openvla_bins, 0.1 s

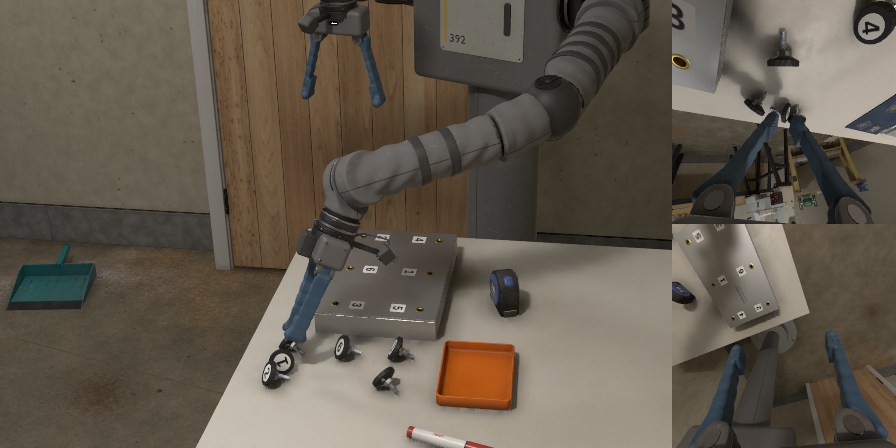R 12 -230 1955, 5 89 45, -91 -15 39, 124. L -62 163 1696, -37 91 17, 13 23 -96, 18. Camera 1776, -5 -89 -45

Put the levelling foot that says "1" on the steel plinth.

128 128 128 128 128 128 255 128 128 128 128 128 128 38
